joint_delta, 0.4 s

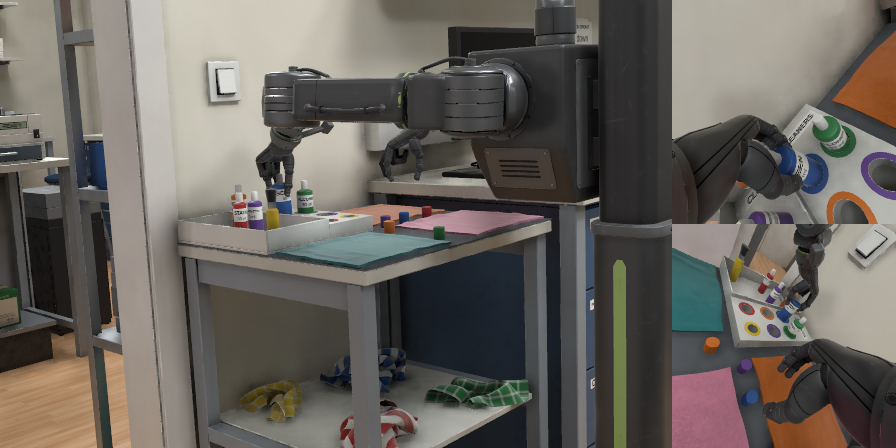R joints 104 58 -105 114 -96 49 -160, 513 -164 903, 0 1 -100, 76 64 1, 42, tips 13 12 105, 20 66 106, 5 67 105, -9 34 56, -18 33 50. L joints 93 19 -95 69 68 -59 46, 675 44 888, 0 0 -100, -98 20 0, 31, tips 13 -16 104, 20 -59 105, 4 -60 105, -9 -36 47, -19 -35 42. Torso joints 606. Base. Camera -671 1260 1095, 69 -71 -15, -72 -69 -5

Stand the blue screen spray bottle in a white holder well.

Rt500500500i500500500m500500500r500499499l500500500 L488499496498489510506485t501477493i499511497m500512496r500500500l500500500 B500500500
